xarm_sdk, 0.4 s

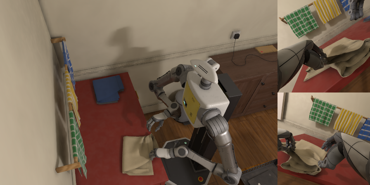R 356 -27 912, 47 33 -82, 87 -3 49, 46, tips 14 20 134, 25 82 135, 6 82 135, -11 82 131. L 402 141 840, 47 -20 -86, -86 14 -50, 0, tips 19 -52 131, 26 -62 137, 6 -59 134, -11 -54 131. Base. Camera 672 841 2328, -15 -66 -74, -97 22 0
right.set_servo_cartesian([356.0, -27.2, 912.1, 148.8, -17.6, 98.4])
right.set_gripper_position(375)
right.move_thumb(13.5, 19.9, 133.9)
right.move_index(24.6, 81.8, 135.1)
right.move_middle(6.4, 81.9, 135.0)
right.move_ring(-11.2, 82.4, 131.2)
left.set_servo_cartesian([401.5, 141.2, 840.0, -150.0, -6.1, -102.7])
left.set_gripper_position(0)
left.move_thumb(19.1, -51.8, 130.8)
left.move_index(26.3, -61.9, 136.8)
left.move_middle(5.5, -58.6, 134.2)
left.move_ring(-11.3, -53.8, 131.2)
base.move(0.0, 0.0, 0.0)

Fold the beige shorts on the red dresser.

right.set_servo_cartesian([356.0, -27.2, 912.1, 148.9, -17.6, 98.3])
right.set_gripper_position(373)
right.move_thumb(13.8, 19.6, 133.9)
right.move_index(24.6, 81.9, 135.1)
right.move_middle(6.4, 82.0, 135.0)
right.move_ring(-11.2, 82.5, 131.1)
left.set_servo_cartesian([379.0, 143.7, 840.3, -150.0, -6.1, -102.7])
left.move_thumb(22.1, -78.2, 115.6)
left.move_index(20.4, -35.8, 124.6)
left.move_middle(5.5, -49.0, 129.9)
left.move_ring(-11.4, -53.7, 131.2)
